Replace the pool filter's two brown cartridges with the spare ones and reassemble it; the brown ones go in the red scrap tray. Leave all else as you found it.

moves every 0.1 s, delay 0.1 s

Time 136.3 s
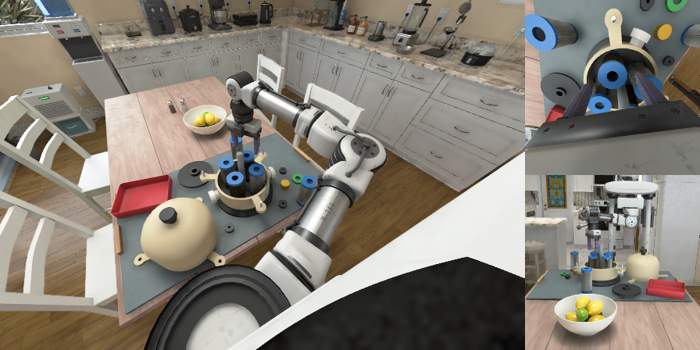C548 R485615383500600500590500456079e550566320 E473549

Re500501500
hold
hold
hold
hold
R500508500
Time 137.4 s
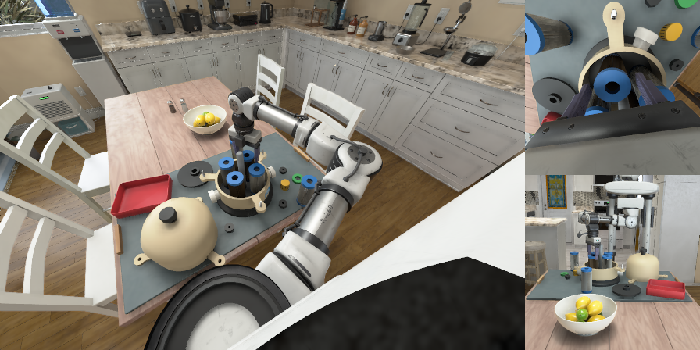C548 R485625383500600500590500456079e551572320 E473549

hold
R500500500500500500473
hold
hold
hold
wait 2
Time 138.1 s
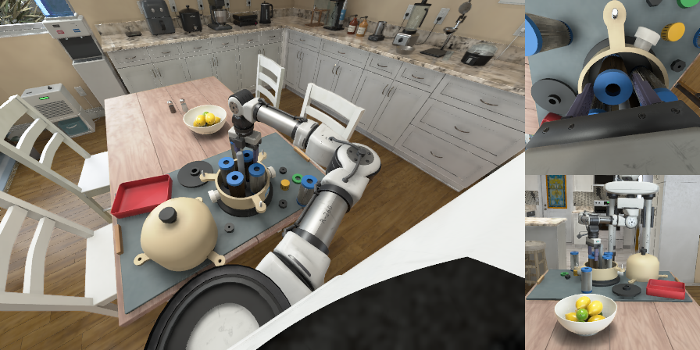C548 R485626383500600500590500456062e551572320 E473549

R500500500500499500500
R500498500500494500500
R500497500500489500500
R500495500500485500490
R500493500500482500500e499494500
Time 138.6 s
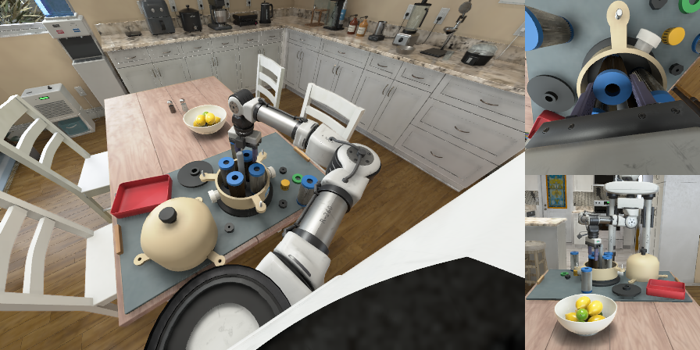C548 R485626383500600500593500463059e551573320 E473549

R500492500500483500500
R500492500500486499500
R501493500501492499500
R501494499501497500500
hold
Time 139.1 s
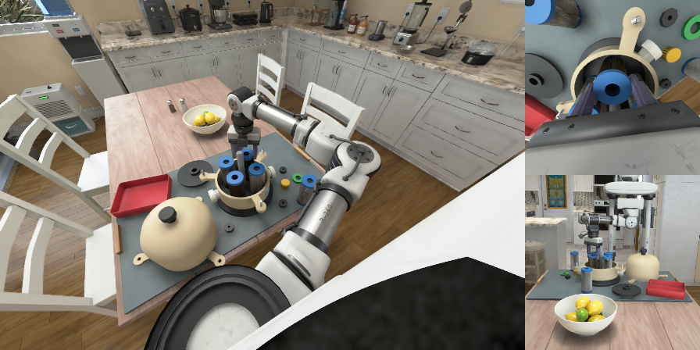C548 R485624383500600500599500489059e551571320 E473549

hold
R500496500500481499500
R500496500500468499500e499499501
R501497500500493499500e500498500
R501498499500527500500
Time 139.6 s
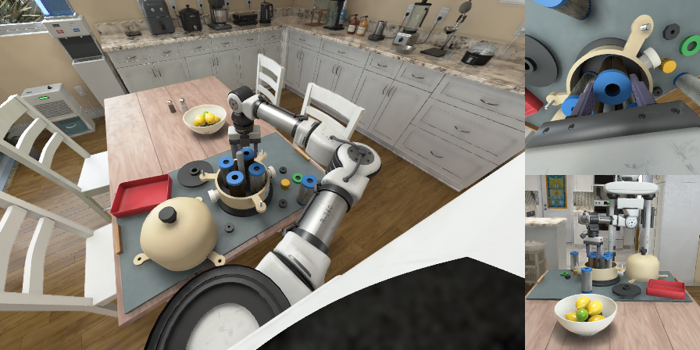C548 R485624383500600500599500514059e551572320 E473549

R500500499500543501500e500498500
R500500500500540500500
R500499500500508500500
R499499500500476500500e500500500
R500499500500476500500
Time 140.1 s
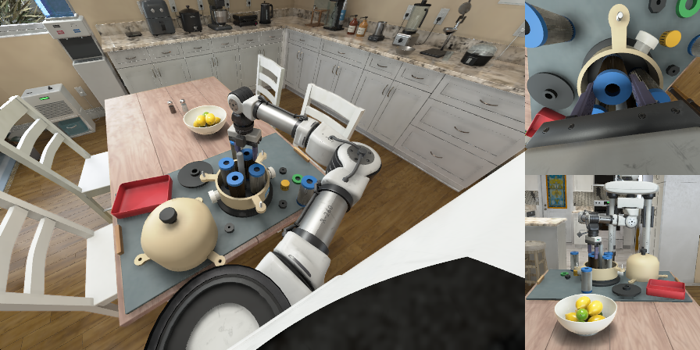C548 R485624383500600500595500468059e551572320 E473549

hold
R500499499500498500500
hold
hold
R500485500
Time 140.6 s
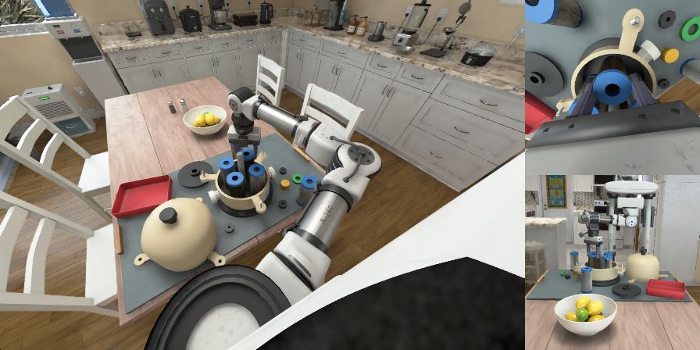C548 R485624383500600500599500490059e551572320 E473549

R500470500
R500455500e495476500
R500447500e494472499
R500443500e492471499
R500444499e490471500
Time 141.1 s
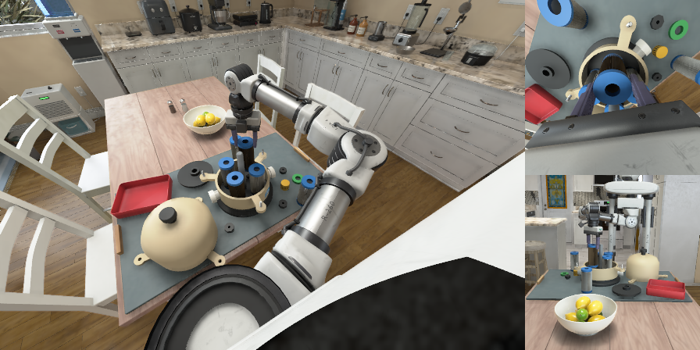C548 R485606383500600500599500490059e549563320 E473549

R499444499e489472499
R499444500e487472499
R499444499e484471500
R494448498e482474501
R478468494e481483504
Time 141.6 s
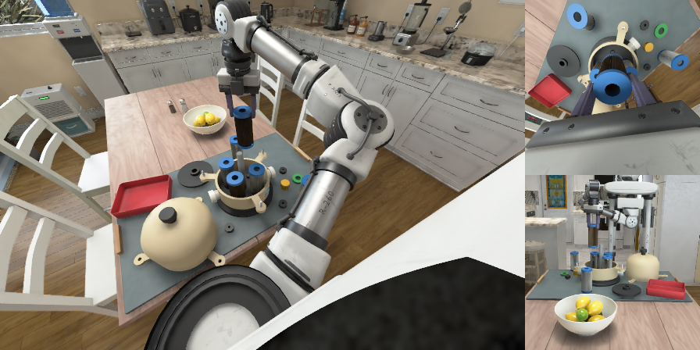C548 R485576383500600500599500490059e542547320 E473549

R461492490e480492509
R452511488e480500512
R451520488e481505513
R452524488e480507513
R452524488e478507514
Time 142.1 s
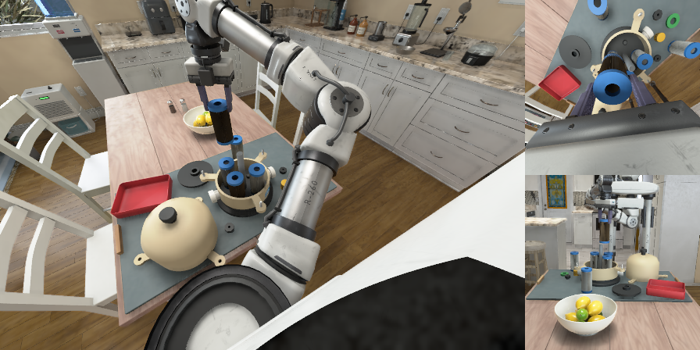C548 R465572378500600500599500490059e532544324 E473549

R451524487e476508514
R451524487e473507513
R452524488e471508512
R452523488e469508512
R451523487e467508511
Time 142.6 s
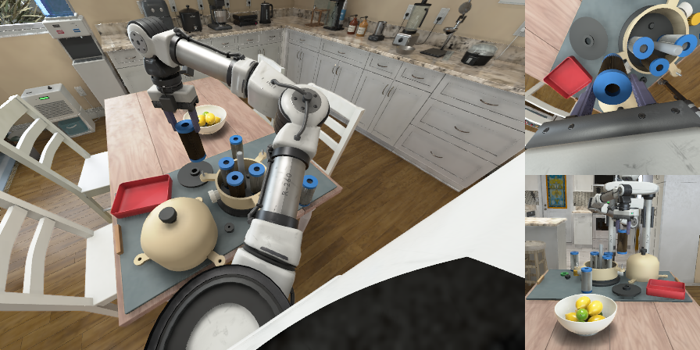C548 R439585371500600500599500489059e518548332 E473549

R451523487e465509510
R452523487e464510508
R452523488500500501500e462511507
R451523488e460511505
R451523487e459512503
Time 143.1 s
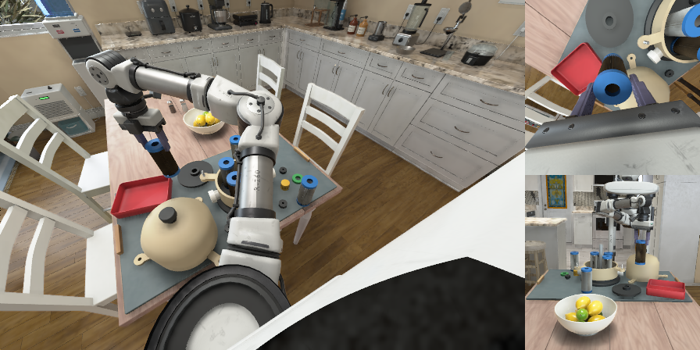C548 R413599364500600500599500489059e498553337 E473549

R452523487e458511500
R452523488e455512498
R452523487e455512495
R452524487e456512492
R455528488
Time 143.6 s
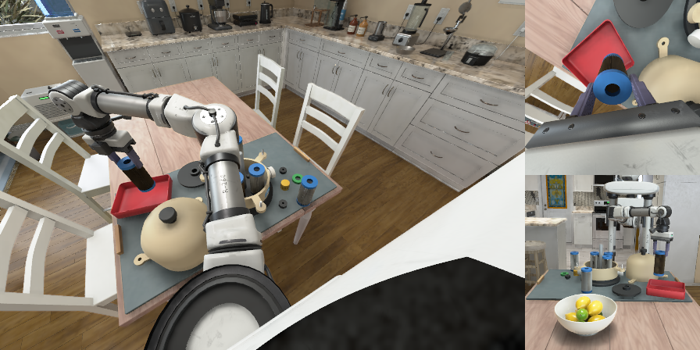C548 R386612356500600500599500489059e474560336 E473549

R460532490
R473534494
R487532497
R497524500e498509500
R500515500
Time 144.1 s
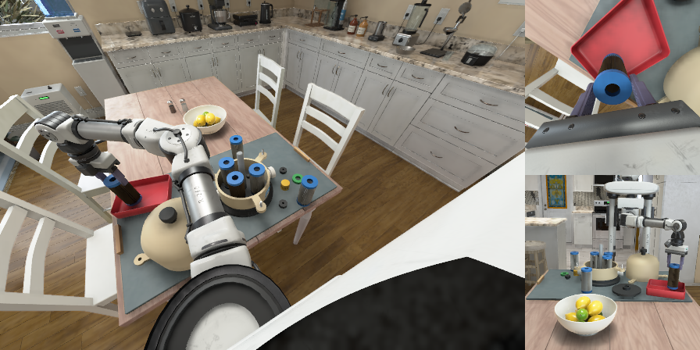C548 R369629352500600500599500489059e457570332 E473549

R501506500
hold
hold
hold
R500500500
R500501500
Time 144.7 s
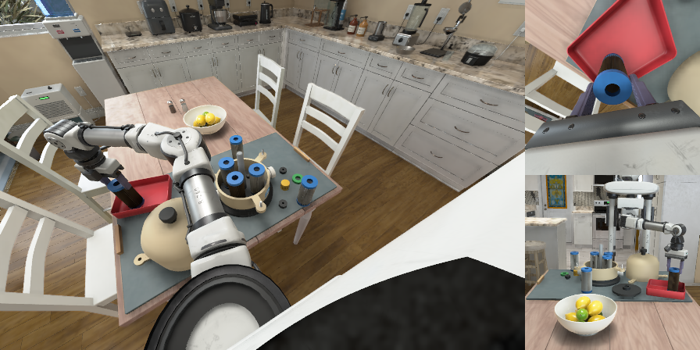C548 R369634352500600500599500489059e457571332 E473549

hold
hold
R500502500500500500520
hold
hold
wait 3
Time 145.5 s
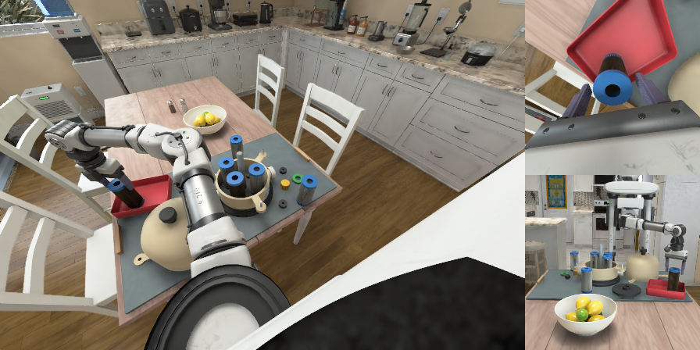C548 R369634352500600500599500489079e457571332 E473549

hold
hold
R500486500
R502472500
R513463500
R526462500e527477507
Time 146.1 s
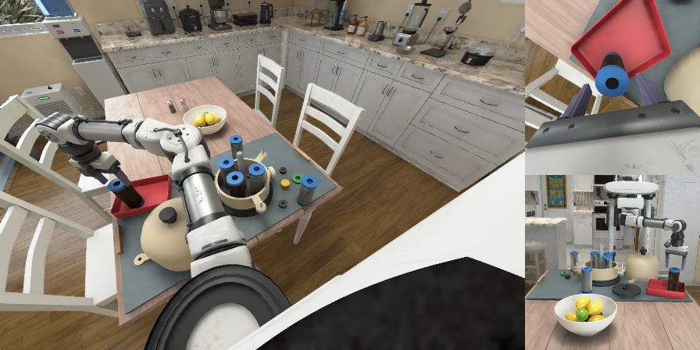C548 R371624352500600500599500490079e460567333 E473549

R540471501e540481511
R550483501e550487512
R554491501e554491510
R555492501e555491506
R555492500e553494503
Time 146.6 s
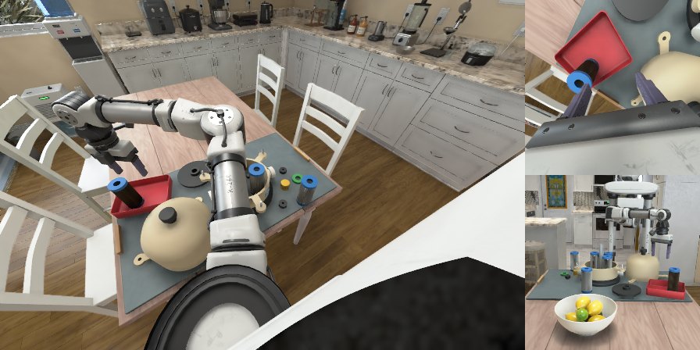C548 R394615352499600501599501489079e480560337 E473549

R555492501e554494499
R555493501e552495496
R555492501e551497493
R555492500e550496489
R555492500e549496486
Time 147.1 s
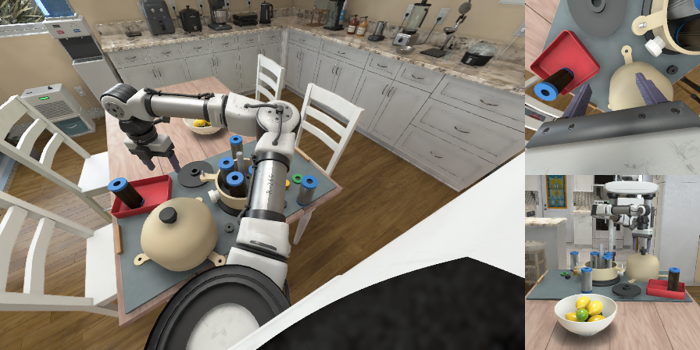C548 R423610353499600500599501489079e510557337 E473549

R555491501e549498483
R555492501e546500481
R555492501e545501478
R554492501e543500475
R554492500e541501473
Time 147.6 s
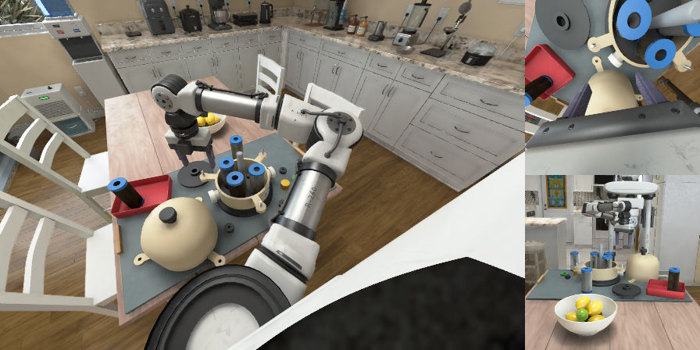C548 R453605353499600500599501489079e537556327 E473549

R553496500e537504473
R545512501e532510476
R534528501500500499500
R519534500
R506531500
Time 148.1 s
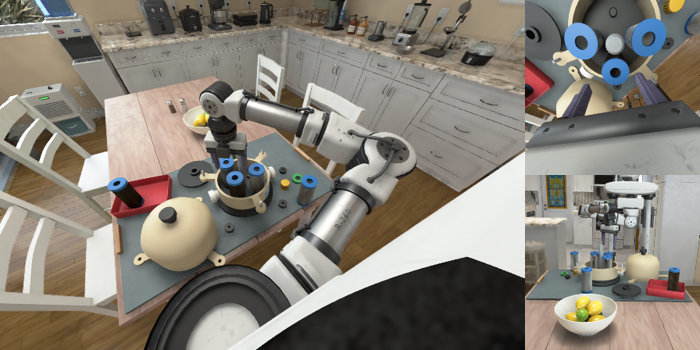C548 R476611354499600500599501489079e556561313 E473549

R500518500
R499506500
hold
R500500500
R500501500
R500508500
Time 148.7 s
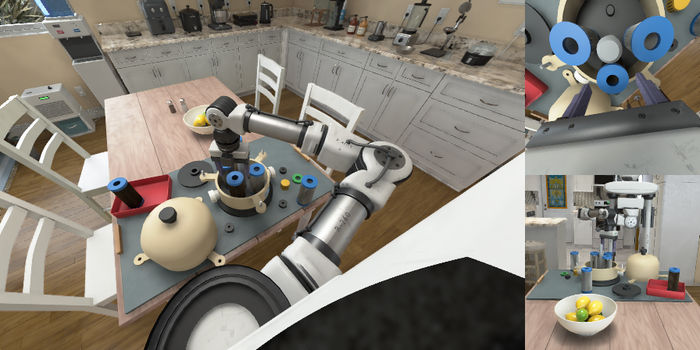C548 R477618353500600500599500490079e558566313 E473549

R500515500e501504500
R499519500
R499518500
R500511500
hold
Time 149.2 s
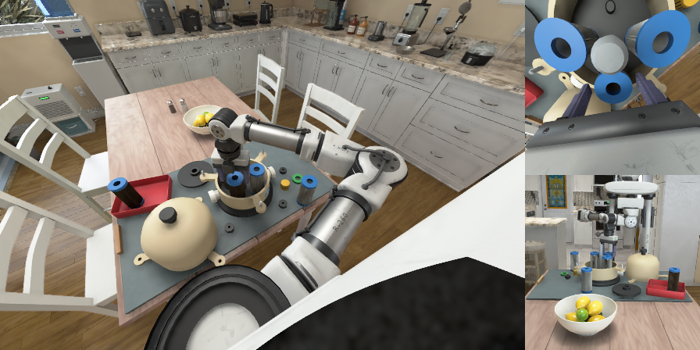C548 R477626353500600500599500490079e558569313 E473549

R500500500
R500500500500500500473
hold
hold
hold
hold
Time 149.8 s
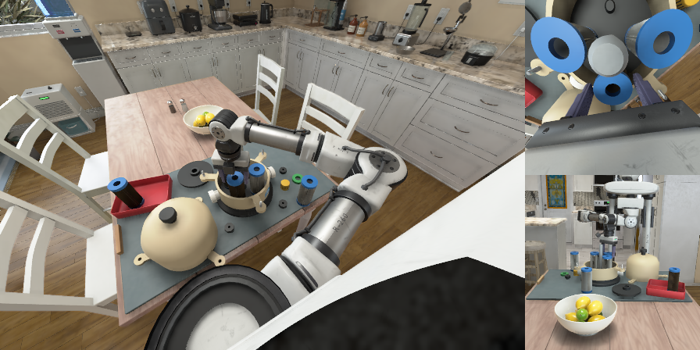C548 R477626353500600500599500490063e558569313 E473549

hold
R500500500500501500500
R500498500500506500500
R500496500500512500490
R500495500500516500500
R500494500500517500500e500492499
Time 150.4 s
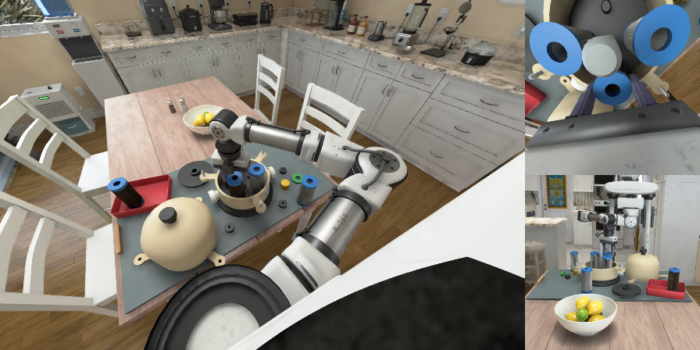C548 R477626353500600500598500481060e558569313 E473549

R500493500500516500500
R500493500500514500500
R499495500500508500500
hold
hold
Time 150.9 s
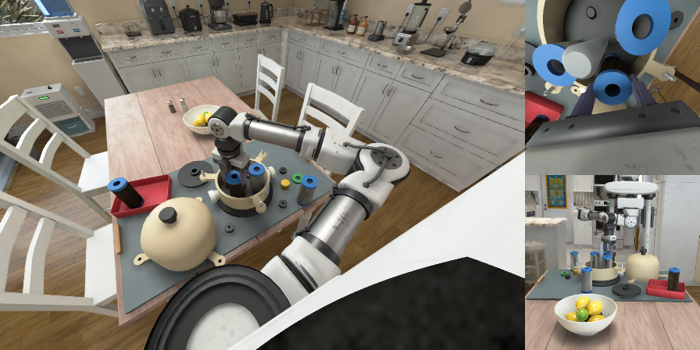C548 R477624353500600500590500456059e558567313 E473549

hold
R500483499
R500467499e500484497
R501454499e499478496
R500447500e496473496
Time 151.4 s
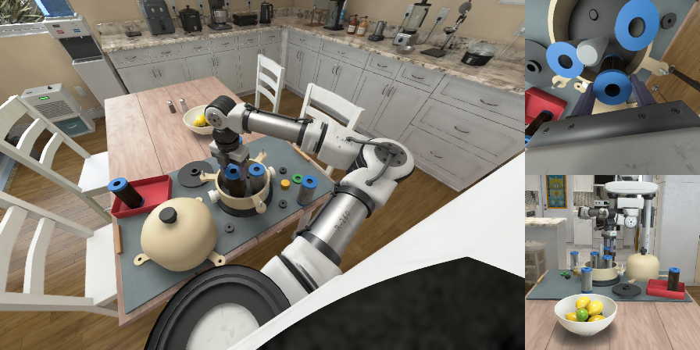C548 R477615353500600500590500456059e557564313 E473549

R500443500e494472496
R497444500e492473498
R486452502e484476506
R472465504e474479514
R458487506e467487521
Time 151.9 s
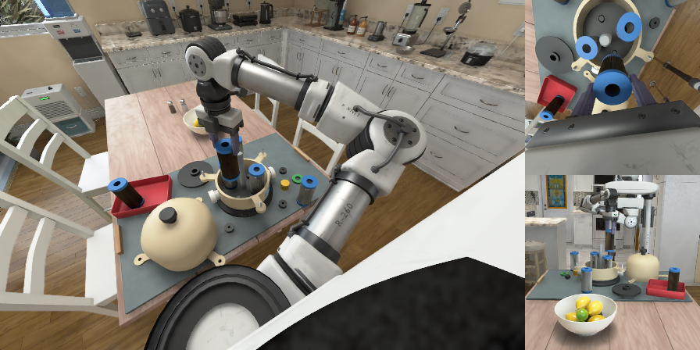C548 R473587354500600500590500456059e552550313 E473549

R449506508e462495526
R446515509501501501500e460500527
R446516508e458503525
R446516508e456504523
R446516508e453505521
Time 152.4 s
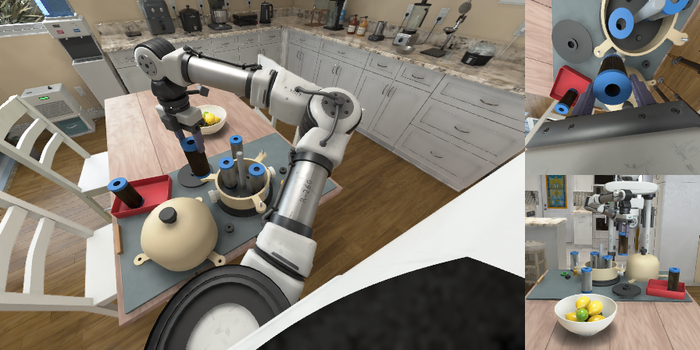C548 R445591358500600500590500455059e532546326 E473549

R446517508e452507519
R447517508e451508516
R447516509e450509513
R446516509e447511510
R446516508e447511506
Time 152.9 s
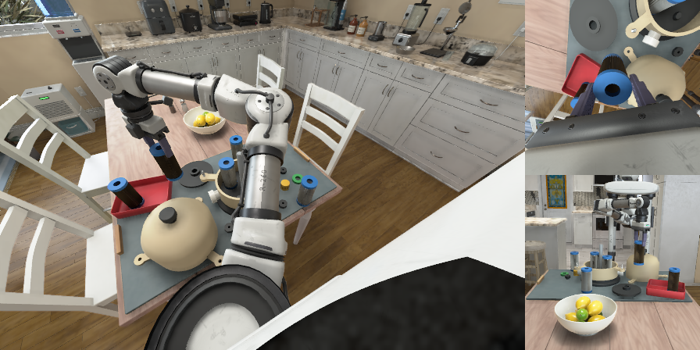C548 R416600362500600500590500455059e505550335 E473549

R447517508e447513503
R449520508e448515500
R453527508e451517497
R467538506e466522499
R483548503e484525502
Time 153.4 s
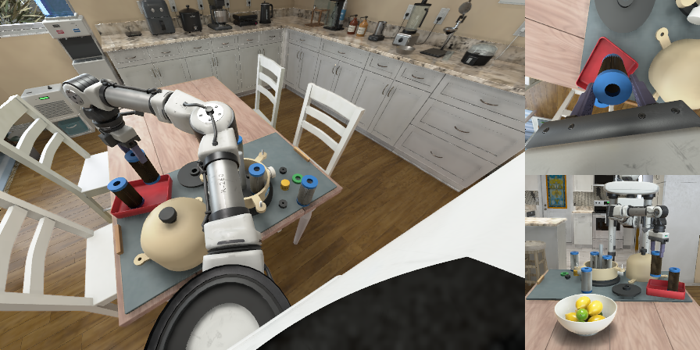C548 R389612366500600500590500456059e476557336 E473549

R495546502e497522503
R500537501e500518503
R500525501e500514502
R500516500e500508501
R501507500e499503501
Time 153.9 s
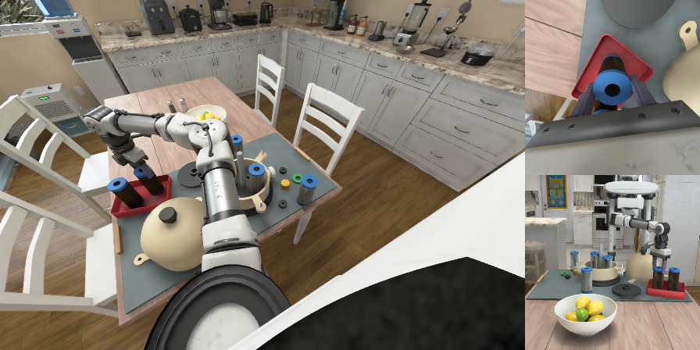C548 R386632366500600500590500455059e472568337 E473549

R501501500e501500500
hold
hold
R500500500
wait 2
R500501499
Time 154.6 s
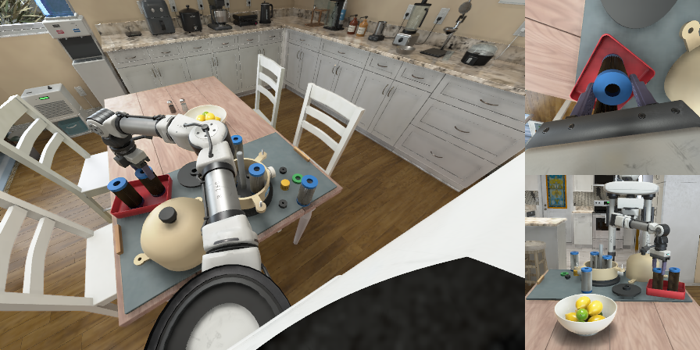C548 R386633367500600500590500455059e472569337 E473549

R500502499
hold
hold
R500499500
hold
hold
hold
R500500500500500500520
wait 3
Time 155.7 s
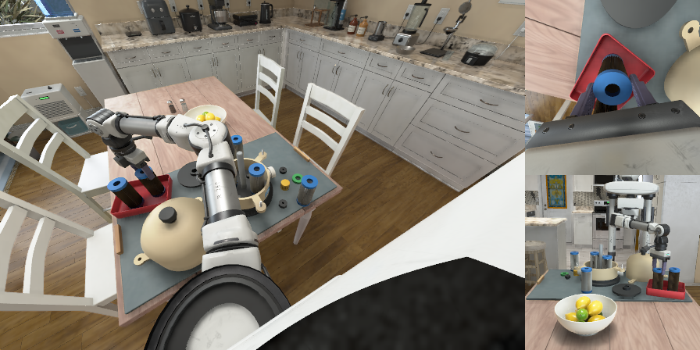C548 R386634367500600500590500455059e472569337 E473549

hold
hold
hold
hold
R500488500
R502475501
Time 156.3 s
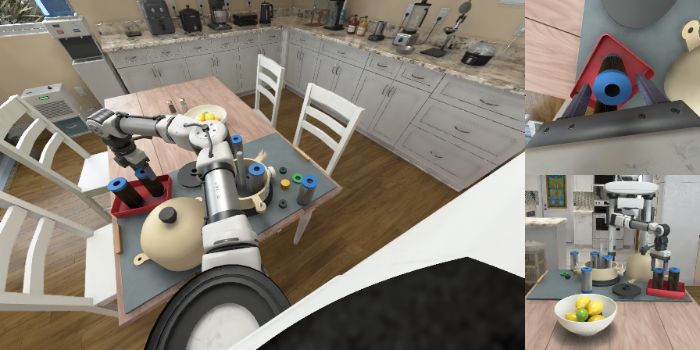C548 R386633366500600500590500455079e472569337 E473549

R512465507
R524464514e518481501
R536474522e526484503
R543487527e532493504
R547494529e534498504
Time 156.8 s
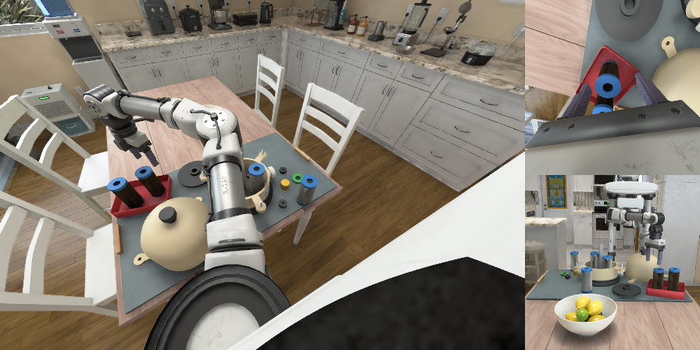C548 R396618372500600501590500456079e479562338 E473549

R547495529e533498502
R547495529e531497500
R548495529e528498500
R548495530e525498499
R547495530e523499498
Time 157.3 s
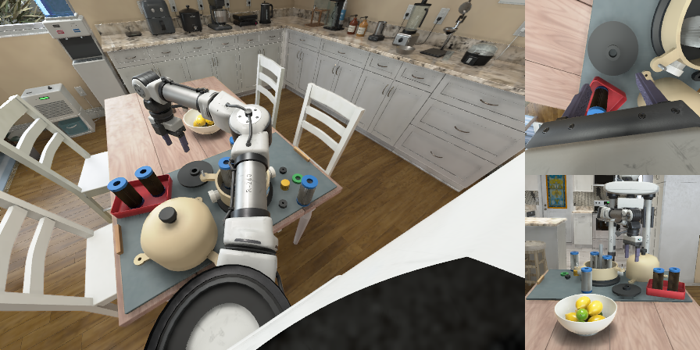C548 R421615388500600500590500456079e497560339 E473549

R547495529e521500498
R547495529e517501499
R547495529e513500499
R547495529e510499499
R547495529
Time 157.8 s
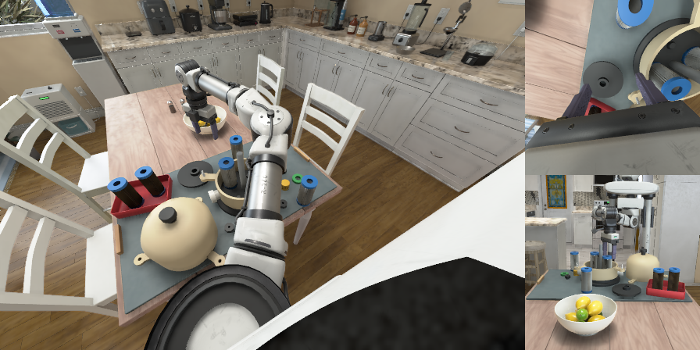C548 R447612404500600500590500456079e508560338 E473549

R546499528500500500500
R539515524
R529530519
R515536510e503515502
R505531503
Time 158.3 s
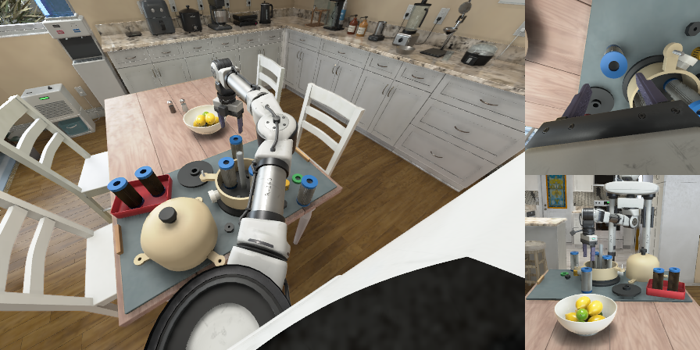C548 R468617418499600500590501456079e510566338 E473549

R500517500
R499506500
hold
hold
R500508500
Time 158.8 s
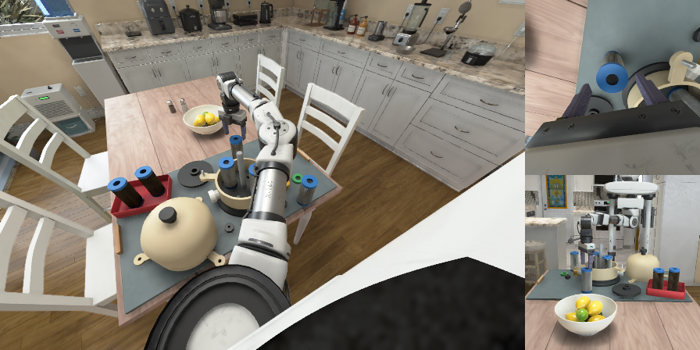C548 R470626419499600500590501456079e511569338 E473549

R499516501
R499520501
R499518501
R500511500
hold
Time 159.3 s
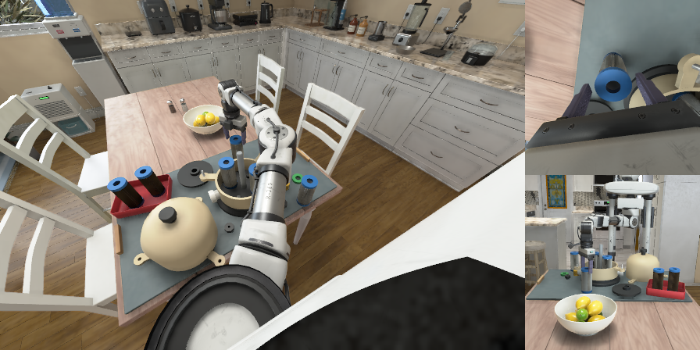C548 R469633419499600500590500456079e511573339 E473549

hold
R500500500500500500473
hold
hold
hold
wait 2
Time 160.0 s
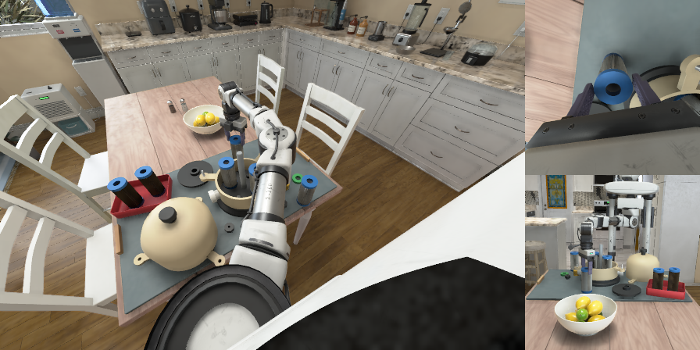C548 R469634419499600500590500456061e511573339 E473549

R500497500
R500486499
R501472497
R504459491500500500490e509477497
R507452484e518471492
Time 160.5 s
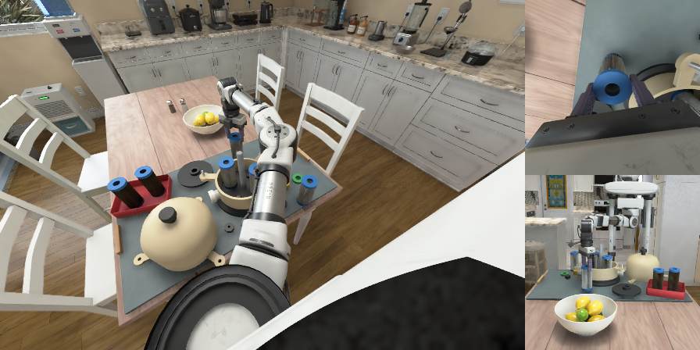C548 R469628419499600500590501456059e512571338 E473549

R510451477e526470488
R512454472e530473485
R514456469e530475484
R514457469e528476482
R513456469e524476482
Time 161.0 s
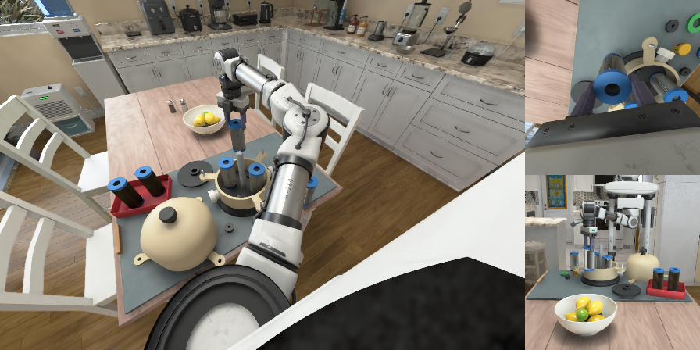C548 R475604406500600500590500456059e526556332 E473549

R513456469e522476480
R513456469e519476480
R513460469e518479480
R512479471e520488482
R511503475e522499485
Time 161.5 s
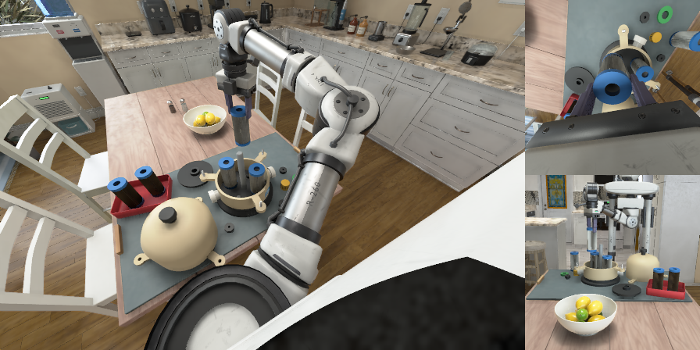C548 R482581390500600500590501456059e538543321 E473549

R507528486e519511492
R502546496500500500500e514521500
R500554500e511524503
R500553500e509524503
R500549500e507523503
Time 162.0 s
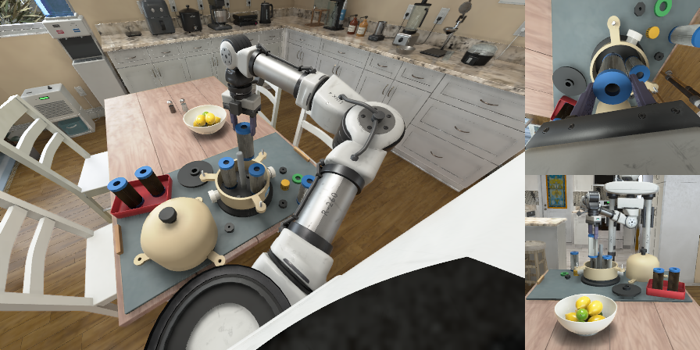C548 R485597383500600500590500456059e547550317 E473549

R500544500e505520503
R500538500e504518503
R500531500e503515502
R500517500
hold
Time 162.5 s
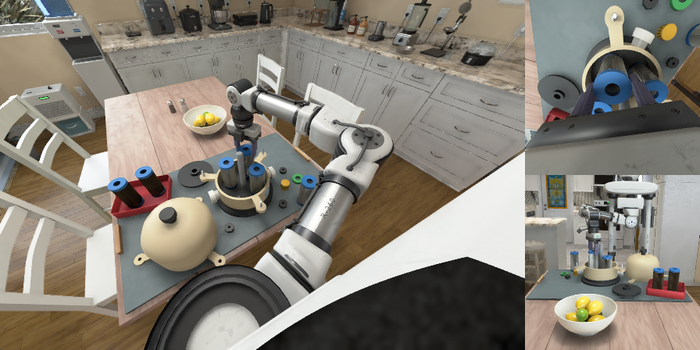C548 R485620383500600500590500456059e550561319 E473549

hold
hold
hold
R501506500
R501513499
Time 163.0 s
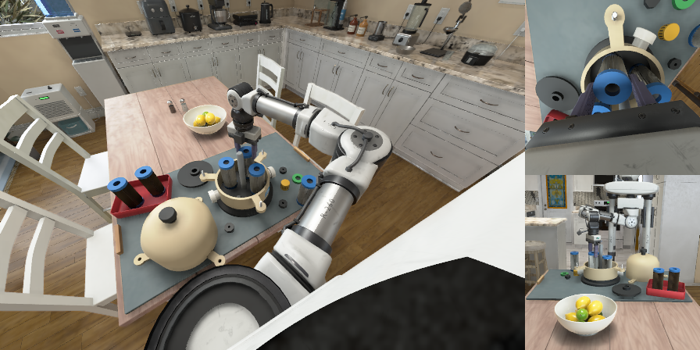C548 R485621383500600500590500456059e550561319 E473549

R500515499
R500513500
R501512500
R500513500
R500515501
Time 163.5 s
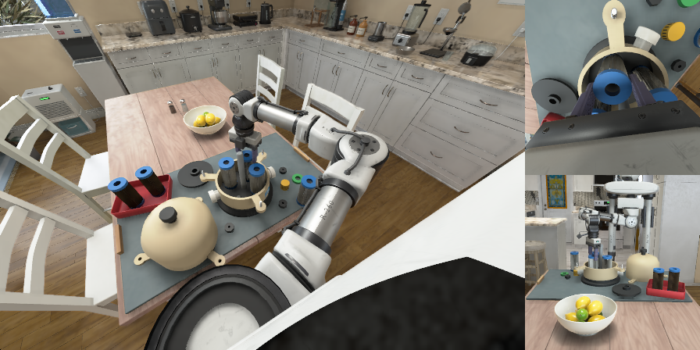C548 R485626383499600500590501456059e550565320 E473549

R500517500
hold
hold
R501509501e500500500
R501503501500500499520e500496499
R501501501
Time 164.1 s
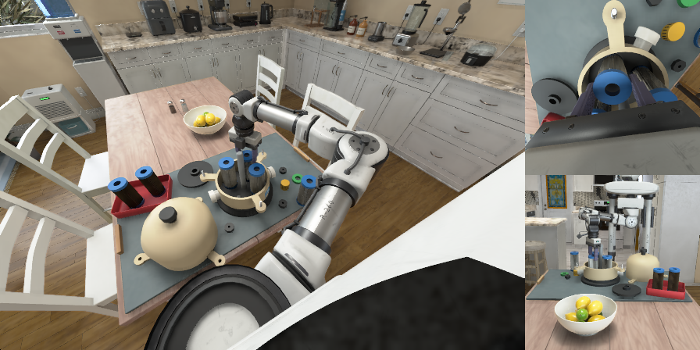C548 R485626383499600500590501456059e550564320 E473549

hold
hold
hold
hold
hold
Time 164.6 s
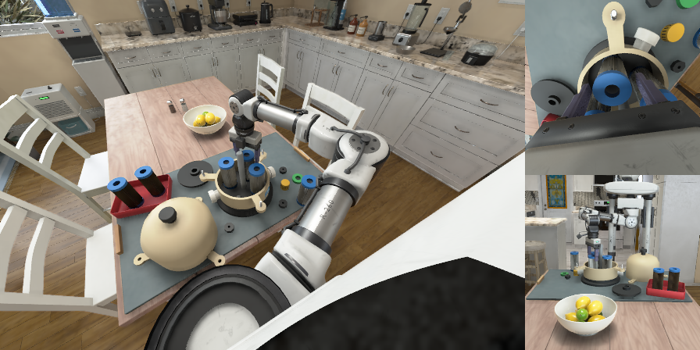C548 R486626383500600500590500456079e550564319 E473549

hold
R500489500
R501476499
R509466495e504482492
R519465491e512481484
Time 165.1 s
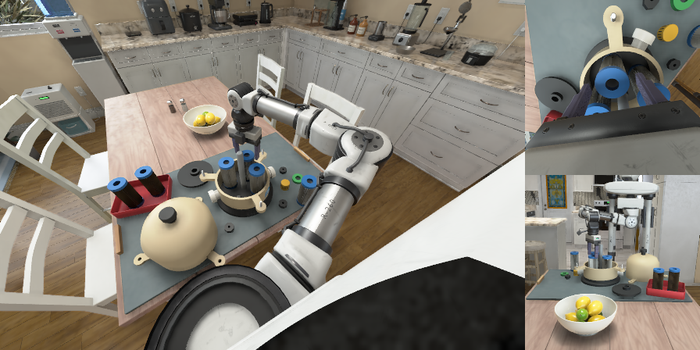C548 R486619383500600500590500456079e550562319 E473549

R532475486e521488477
R542489481e528495470
R547497479499500500500e530499466
R547499479e528501465
R546499479e526502464
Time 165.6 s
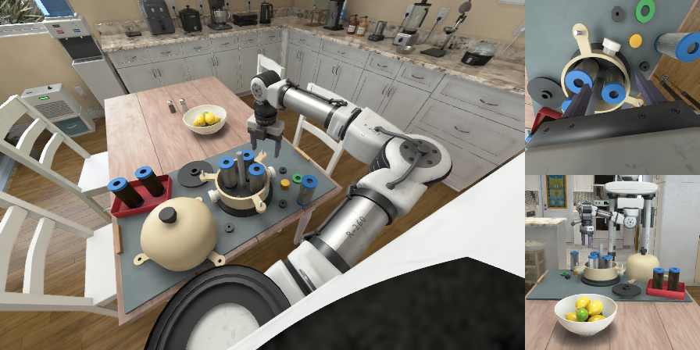C548 R506610374500600500590500456079e562556305 E473549

R546500478e524504464
R546499479e522504463
R546499479e519503463
R547501479e516503464
R545506480e514505465
